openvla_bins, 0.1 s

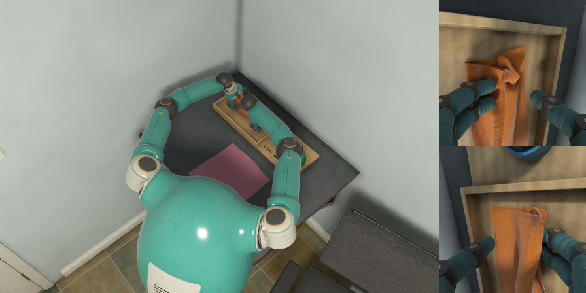R 202 -112 1878, 35 27 90, -69 72 5, 40, tips 0 -29 145, 12 28 146, -12 28 146. L 99 -215 1949, 34 27 90, 69 -72 -5, 39, tips 0 29 145, 12 -27 146, -12 -27 147. Base. Camera 1550, -2 -55 -83

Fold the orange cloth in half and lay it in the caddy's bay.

128 128 128 128 128 128 82 128 128 128 128 128 128 128 128 128 126 130 127 126 126 130 83 128 128 128 128 128 128 128 128 128 128 128 128
